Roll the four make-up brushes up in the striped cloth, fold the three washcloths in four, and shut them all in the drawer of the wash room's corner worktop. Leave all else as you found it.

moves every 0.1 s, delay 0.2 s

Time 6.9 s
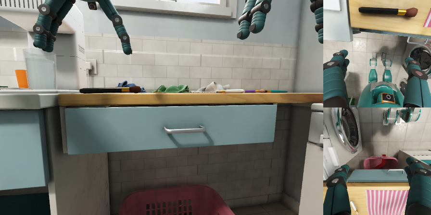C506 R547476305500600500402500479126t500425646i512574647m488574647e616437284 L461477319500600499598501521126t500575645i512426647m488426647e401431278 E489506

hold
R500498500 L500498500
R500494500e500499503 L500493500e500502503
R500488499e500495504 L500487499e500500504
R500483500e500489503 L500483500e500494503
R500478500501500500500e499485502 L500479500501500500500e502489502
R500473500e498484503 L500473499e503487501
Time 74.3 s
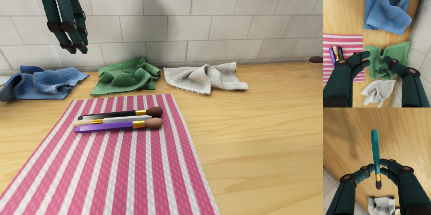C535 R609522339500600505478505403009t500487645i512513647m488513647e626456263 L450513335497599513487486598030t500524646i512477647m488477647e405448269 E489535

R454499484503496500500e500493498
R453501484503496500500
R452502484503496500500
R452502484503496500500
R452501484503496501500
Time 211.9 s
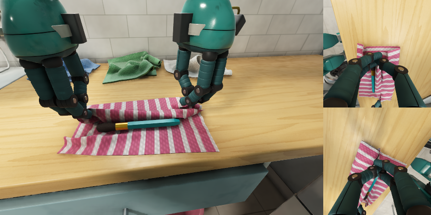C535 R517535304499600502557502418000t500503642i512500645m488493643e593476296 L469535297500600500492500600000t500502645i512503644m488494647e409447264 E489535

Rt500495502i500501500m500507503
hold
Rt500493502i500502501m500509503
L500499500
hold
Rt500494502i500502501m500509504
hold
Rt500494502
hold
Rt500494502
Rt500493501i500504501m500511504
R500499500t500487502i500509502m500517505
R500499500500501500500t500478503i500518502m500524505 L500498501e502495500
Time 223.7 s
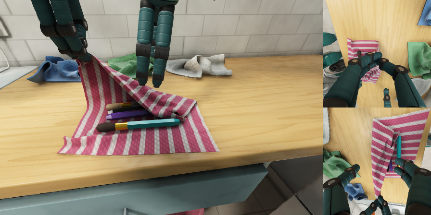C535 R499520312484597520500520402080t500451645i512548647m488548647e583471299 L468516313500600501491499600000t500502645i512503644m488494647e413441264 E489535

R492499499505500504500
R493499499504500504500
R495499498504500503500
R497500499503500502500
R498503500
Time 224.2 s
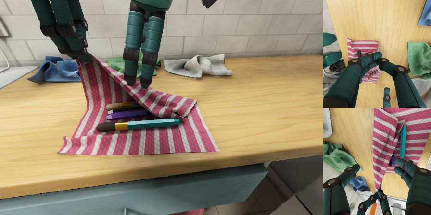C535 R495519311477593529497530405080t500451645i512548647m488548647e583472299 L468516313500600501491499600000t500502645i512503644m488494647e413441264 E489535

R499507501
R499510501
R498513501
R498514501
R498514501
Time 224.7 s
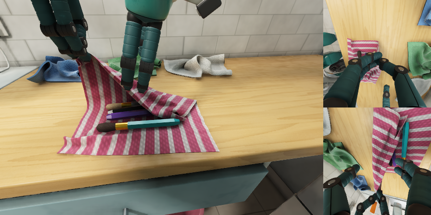C535 R494522311475591532497532405080t500451645i512548647m488548647e583474299 L468516313500600501491499600000t500502645i512503644m488494647e413441264 E489535

R498514501
R498514501
R499512502
R499509505
R499506508
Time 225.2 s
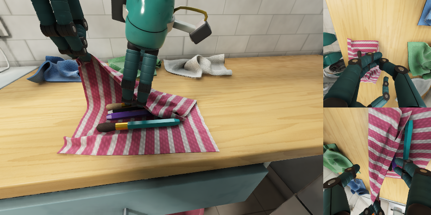C535 R492529312475591532497532405080t500451645i512548647m488548647e582479298 L468516313500600501491499600000t500502645i512503644m488494647e413441264 E489535

R500502510
R500500512
R500499513
R499500512
R500500511
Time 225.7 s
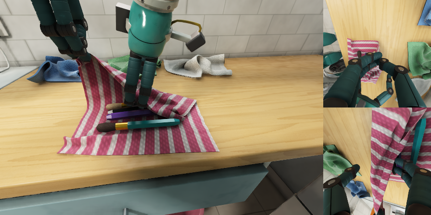C535 R492532316475591532497532405080t500451645i512548647m488548647e582480298 L468516313500600501491499600000t500502645i512503644m488494647e413441264 E489535

R500499510
R500499507
R499500504
hold
hold
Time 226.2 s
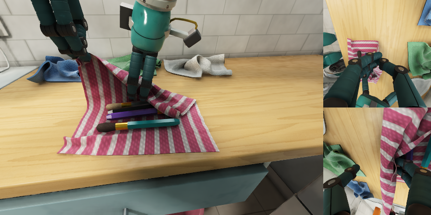C535 R492532322475591532497532405080t500451645i512548647m488548647e582480298 L468516313500600501491499600000t500502645i512503644m488494647e413441264 E489535

R500500500
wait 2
R501501501500500499500t500504500i500496500m500496500 L500500501
R502501502500499498500t500511500i500488500m500488500 L500500503
R503501503500499497500t500511500i500488500m500488500 L499501504
R504501504500499497500t500509500i500488500m500488500 L499501505
R505501504500499497500t500502500i500499500m500499500 L499502505
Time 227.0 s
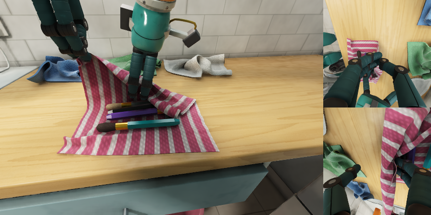C535 R492532323476592532498532405072t500455645i512544647m488544647e581479298 L468516314500600501491499600000t500502645i512503644m488494647e414441264 E489535

R506502505500499496500t500507499i500494499m500494499 L499502506
R507502506500499495500t500503500i500496500m500496500 L499502508
R507502507500499495500t500505500i500495500m500495500 L499503509
R509503508500498495500t500508499i500494499m500494499 L499504510
R511505508499498495500t500518495i500487497m500487497 L499506512
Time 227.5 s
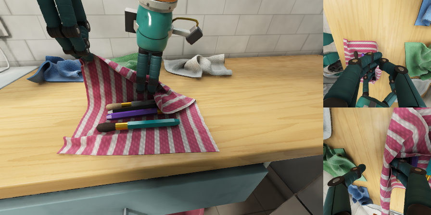C535 R495533325481593531501532405052t500465645i512534646m488534646e581478299 L467517316500600501491499600000t500502645i512503644m488494647e415442265 E489535

R513505509499499495500t500504500i500497500m500497500 L499508514
R514505510499499495500t500494502i500504501m500504501 L498511515
R514505512499498495500 L497512516
R514505513499498495500 L498513516
R513503513499499496500 L498514515
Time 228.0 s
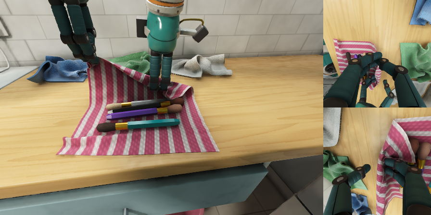C535 R502536330490595530508531405035t500474644i512526646m488526646e581477299 L467521324500600501491499600000t500502645i512503644m488494647e418446268 E489535

R512502514499500497500 L498514515
R511502514499500498500 L498514514
R510502514498500499500 L498514513
R509501514498500499500 L498514512
R509501514499500498500 L498514510
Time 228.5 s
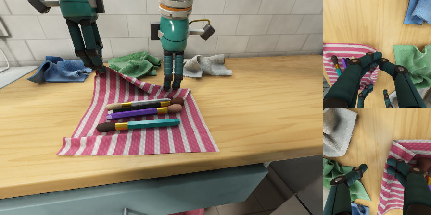C535 R509537338496596528511528405045t500469646i512530646m488530646e582476299 L465528332500600501491499600000t500502645i512503644m488494647e423453272 E489535

R507501513 L499512509
R506501512499500500500 L499511508
R505500511 L499510507
R505500511 L499508506
R504501510 L500506505
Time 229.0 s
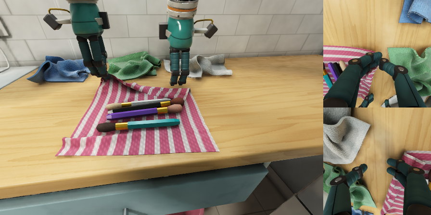C535 R513538345498597525512525404045t500468646i512530646m488530646e582476299 L464535338500600501492499600000t500502645i512503644m488494647e428459274 E489535

R503501509 L499506504
R502500508499500500500 L499505503
R502500507 L500504503
R501500504
hold
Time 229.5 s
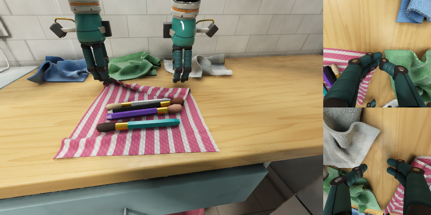C535 R515538351498597524512524404045t500468646i512530646m488530646e581476299 L464539340500600501492499600000t500502645i512503644m488494647e431463275 E489535

hold
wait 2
R501499500t500503499i500499500m500499500
R500497499t500511498i500493499m500493499
R500494498t500504499i500498500m500498500
R500491496t500511497i500491498m500491498
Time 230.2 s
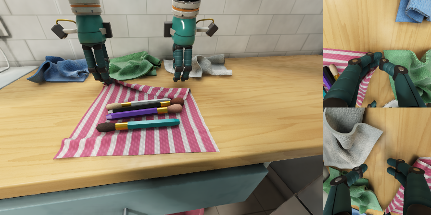C535 R515538352498597524512524404043t500470645i512530646m488530646e581476299 L464539341500600501492499600000t500502645i512503644m488494647e431463275 E489535

R500489493t500496501i500501501m500501501
R500489490498500500500i500502501m500502501
R500491486497501499500t500493502
R499494482495501499500e503493500
R498497479494500500500
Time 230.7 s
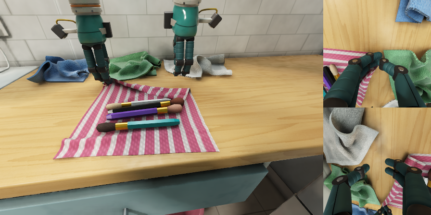C535 R515533348498597523512523403037t500473645i512527646m488527646e583474299 L464539341500600501492499600000t500502645i512503644m488494647e431463275 E489535

R499499477493501500500
R499500476493501500500
R498500476493501500500
R499499477493501499500
R499499478494501499500
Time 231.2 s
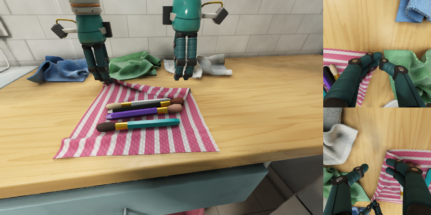C535 R515532335499599511510511401039t500471645i512527647m488527647e584472299 L464539341500600501492499600000t500502645i512503644m488494647e431463275 E489535

R499500480494501500500
R499500483495500500500
R499500489497500500500
R499500494498500500500
hold
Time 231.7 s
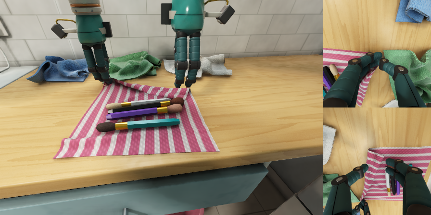C535 R515531325500600502509502400039t500471645i512527647m488527647e585473298 L464539341500600501492499600000t500502645i512503644m488494647e431463275 E489535

hold
hold
Rt500505500i500495500m500495500 L500501500t500479487i500510494m500520490
R501500499 L500502500t500494495i500498499m500508495
R501500497t500505500i500495500m500495500 Lt500511500i500484502m500493499
R501500496t500505500i500495500m500495500 Lt500517501i500480503m500488500
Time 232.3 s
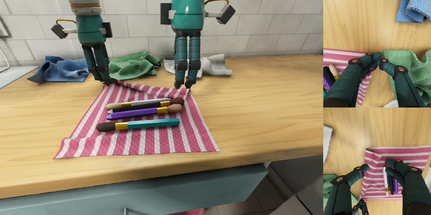C535 R514531323500600500509500400035t500473645i512525647m488525647e585473298 L464540341500600501492499600000t500502645i512503644m488494647e431463275 E489535

R501499494t500505500i500495500m500495500 L500499500t500519502m500486500
R502499491t500506498i500495499m500495499 L500497500m500491500
R503499489t500502500i500498500m500498500 L500497500t500504500m500497500
R504499488t500508497i500494498m500494498 L500497500t500499500
R504499487t500498501i500501500m500501500 L500496500
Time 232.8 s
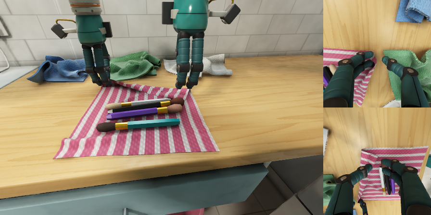C535 R515531319500600500509500400020t500481645i512518646m488518646e587473298 L464539341500600501492499600022t500521646i512483647m488481646e431463275 E489535

R503499486t500498501i500501500m500501500 L500493500t500499500
R503499486i500502501m500502501 L500490499
R503499487 L500489499
R503499487 L501489496
R503500486e505496498 L502489492
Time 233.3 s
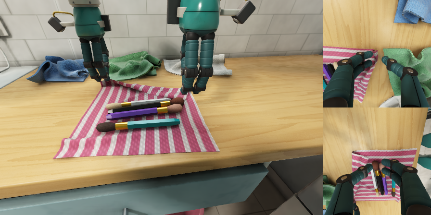C535 R517530312500600500509500400020t500481645i512518646m488518646e591473297 L464535340500600501491499600020t500519645i512482647m488482647e431461275 E489535

R503499486 L502489485
R504499487 L503491478499500500500
R503500487 L503494472
R503500487 L504494470e483483491
R503500487 L504494469e484483490
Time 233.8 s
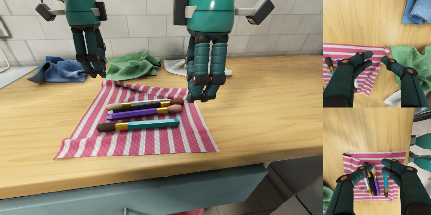C535 R519530305500600500509500400020t500481645i512518646m488518646e594472296 L465530332500600501492499600020t500519645i512482647m488482647e425455273 E489535

R502501488 L504496467e484487491
R502502489 L504499465499500500500
R502503490 L503501465
R501503491 L503500465
R501504490 L503502463
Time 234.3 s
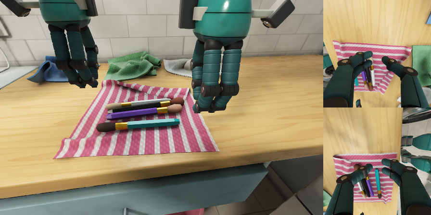C535 R521531298500600500509500400020t500481645i512518646m488518646e596472295 L468528314500600501491499600020t500519645i512482647m488482647e415447267 E489535

R501504490 L503502464
R501504490 L502503467
R501504491 L502505471
R501504491 L503507474
R501504492 L502508478
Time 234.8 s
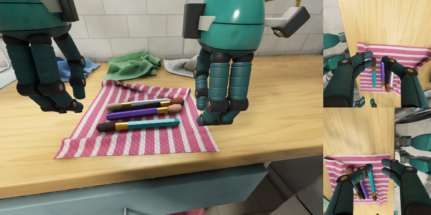C535 R521533293500600500509500400020t500481645i512518646m488518646e597473295 L469529295500600501491499600020t500519645i512482647m488482647e408443262 E489535

R500503493 L501509481e499499499
R500502495 L501509485
R501502497 L501507489
R501501498 L501504493
L500502496
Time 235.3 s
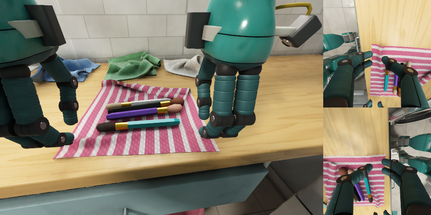C535 R522534289500600500509500400020t500481645i512518646m488518646e597475295 L470534285500600500492500600020t500519645i512482647m488482647e407443261 E489535

L500501498
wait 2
R500501500t500502500i500499500m500498500 L500501501t500498499i500503499m500502499
R500502500t500507498i500495499m500495499 L500502501t500494498i500506498m500505499
R500504500t500503499i500498499m500498499 L500504502499500500500t500498499i500503499m500502499
R500506500499500500500t500499500i500500501m500501500 L499506503t500495499i500504499m500504499
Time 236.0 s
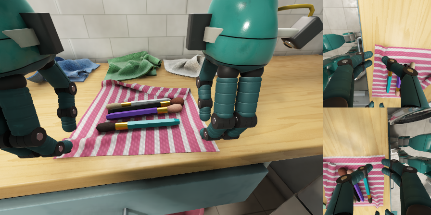C535 R522535289500600500509500400019t500481645i512518646m488518646e597475295 L470535283500600500491500600020t500519645i512482647m488482646e407444261 E489535

R500509499498500500500t500497501i500502501m500502501 L499508504498500500500t500502501i500497501m500499501
R500510499 L499509504498500500500
R500509500499500499500 L499509504m500498501
R500507500 L499508504499500500500
R500506500499500500500 L499507502
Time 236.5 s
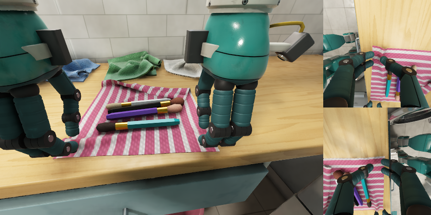C535 R522538288500600498509498400017t500483645i512517647m488517647e597477294 L470538285500600497491503600015t500516645i512485646m488484646e407447262 E489535

R500505500 L500505500
R500503500 L500503500
R500502500 L500503500
hold
R500502500 Lt500501501
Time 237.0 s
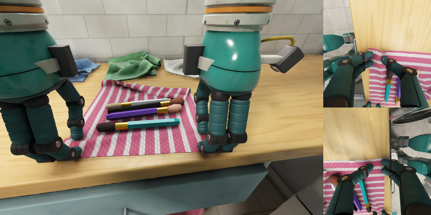C535 R522541288500600497509497400017t500483645i512517647m488517647e597479294 L470542285500600496492504600017t500517645i512483647m488484647e408449263 E489535

Rt500499501
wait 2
R500502498t500504501i500494500m500495500 L500502499t500496500i500505500m500505500
R500502497t500504500 L500502497
R500502496t500505500i500494500m500494500 L500502496t500496500i500505500m500505500
R501502495t500509496i500493497m500492497 L500502496t500496499i500504499m500504499
R501502496t500518492i500486494m500486494 L500502496t500486494i500511496m500511496
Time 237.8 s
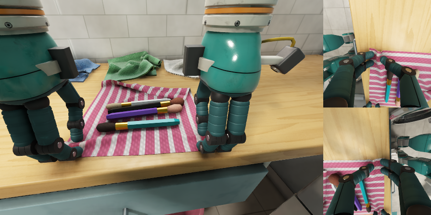C535 R522541288500600497509497400011t500485646i512514647m488514647e597479294 L470542285500600497491503600011t500514645i512486647m488487647e408449263 E489535

R500502497t500520490i500485493m500485493 L500502497t500478489i500517492m500517492
Rt500511494i500491496m500491496 L500501498
R500500499t500504499i500497499m500496499 L500500498t500489495i500510496m500509496
Rt500499502i500500501m500500501 Lt500493497i500507498m500507498
Rt500497502i500502501m500501501 Lt500496499i500504499m500504499
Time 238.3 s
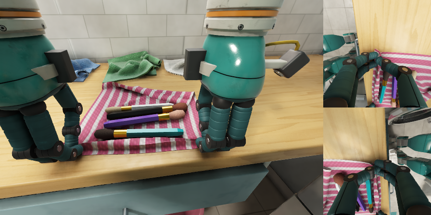C535 R522542286500600497509497400000t500500640i512502643m488502643e597480294 L470542284500600497491503600000t500505642i512494644m488494644e407449263 E489535

Rt500496502i500502501m500501501 Lt500498499i500503499m500503499
Rt500496502i500501501m500502501 Lt500499500i500501500m500501500
Rt500495503i500502502 Lt500501501i500500501m500500501
Rm500503501 Lt500502502i500499501m500499501
Rt500495503i500503501
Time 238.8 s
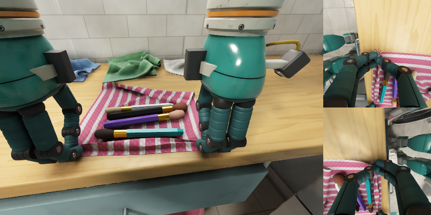C535 R522542286500600497509497400000t500498641i512504644m488504645e597480294 L470542283500600497491503600000t500505643i512494645m488495645e407449263 E489535

Ri500503501m500502501
Lt500501501
hold
Rt500496502m500501501 Lt500502501
Rt500502499i500497499m500497499 Lt500496499i500503499m500503499
Rt500510495i500491496m500491496 Lt500488494i500510496m500510496
Rt500518489i500484492m500484492 Lt500480488i500517492m500517492
Rt500519489i500484492m500484492 Lt500479487i500518491m500518491
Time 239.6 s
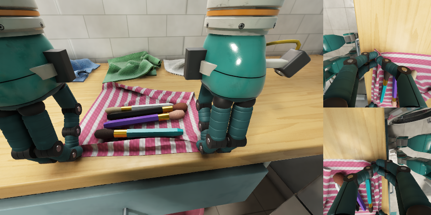C535 R522542286500600497509497400000t500496643i512505645m488505645e597480294 L470542283500600497491503600000t500506644i512494646m488494646e407449263 E489535

R500500500
R500499500 L500500500
R500498500i500487493 L500499500
R500495500 L500496500
R500493501i500487493 L500494501
R500492502 L500493501
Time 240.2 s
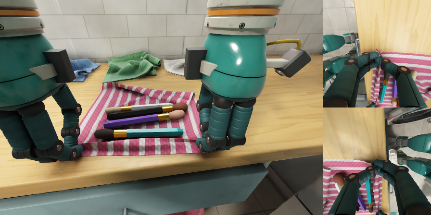C535 R522542286500600497509497400000t500501641i512501644m488502644e597479294 L470542283500600497491503600000t500505643i512496645m488496645e407449263 E489535

R500492503m500485492 L499492502
R500492505 L499492504
R500492506 L499492505
R500492507 L499492506
R500492507 L499492506
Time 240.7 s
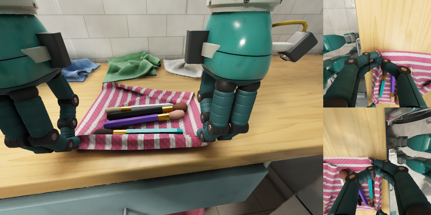C535 R522537287500600497509497400000t500501641i512500643m488502644e597477294 L470538284500600497492503600000t500505643i512496645m488496645e407447262 E489535

R500492506 L500492506
R499492506 L500493506
R499493506 L499494505
R500495505 L499495503
R500497503 L500497502
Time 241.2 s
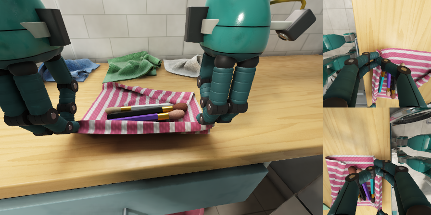C535 R522533291501600497509497400000t500501641i512500643m488502644e597474295 L469534288500600497491503600000t500505643i512496645m488496645e407445262 E489535

R500498501 L500499501
hold
hold
hold
hold
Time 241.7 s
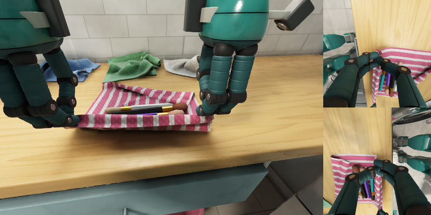C535 R522531292501600497509497400000t500501641i512500643m488502644e597473295 L469532289500600497491503600000t500505643i512496645m488496645e407444261 E489535

R500500501 L500500501
R500498502 L500499502
R500496503 L500498502
R499495505 L500497503
R499494505 L500497504e502496500
